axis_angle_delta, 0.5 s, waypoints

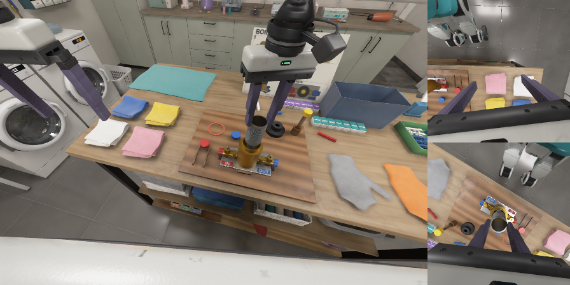R 437 -96 220, 0 0 -100, -19 98 0, 48. L 387 341 261, 0 0 -100, 0 100 0, 128. Camera 145 5 487, 61 4 -79, 6 -100 0

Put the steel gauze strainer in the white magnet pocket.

right position: -0.1 0.0 -3.5; gripper: 4.3
left position: 0.0 0.0 0.0; rotation: -0.20 0.03 0.98 0.1
